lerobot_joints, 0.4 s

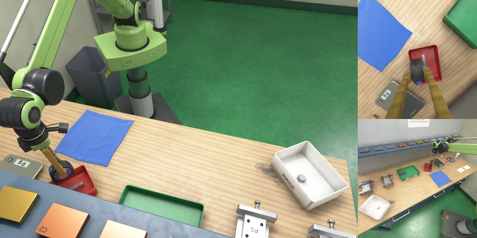R joints 36 48 108 1 90 -132, 786 -532 134, -1 1 -100, 99 11 0, 31. Torso joints 265. Camera 1351 -375 837, -59 30 -75, 48 88 -2
{"j1.pos": 35.9, "j2.pos": 48.2, "j3.pos": 108.1, "j4.pos": 0.7, "j5.pos": 89.8, "j6.pos": -132.3, "grip.pos": 32, "t1.pos": 265.2}

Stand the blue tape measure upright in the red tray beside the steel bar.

{"j1.pos": 36.4, "j2.pos": 49.4, "j3.pos": 108.0, "j4.pos": 0.5, "j5.pos": 89.4, "j6.pos": -132.8, "grip.pos": 19, "t1.pos": 265.2}
